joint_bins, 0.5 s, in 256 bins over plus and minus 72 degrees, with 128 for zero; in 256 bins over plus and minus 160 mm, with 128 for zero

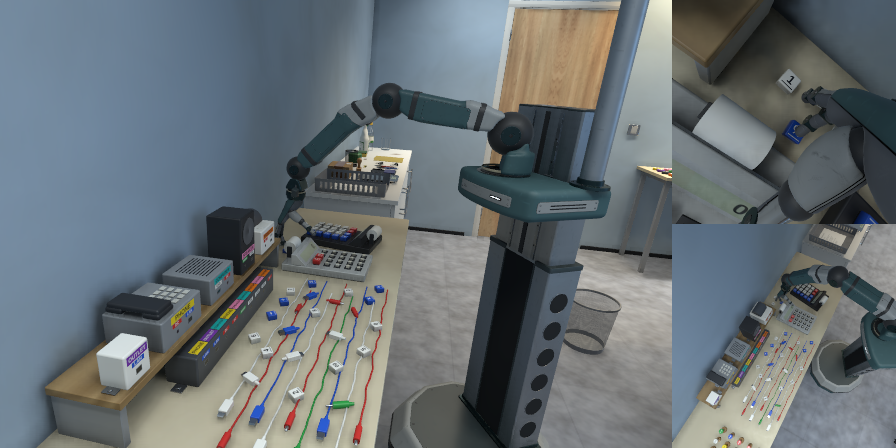R joints 36 73 62 40 0, 553 -336 862, -43 31 -84, 69 -49 -54, 96, tips 20 -13 123, 26 140 102, 5 113 125. Torso joints 776. Base. Camera 846 963 1373, -29 -90 -32, -96 29 5

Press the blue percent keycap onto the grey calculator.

134 124 136 123 128 255 128 128 128 128 128 128 125 126 127 128 128 128 128
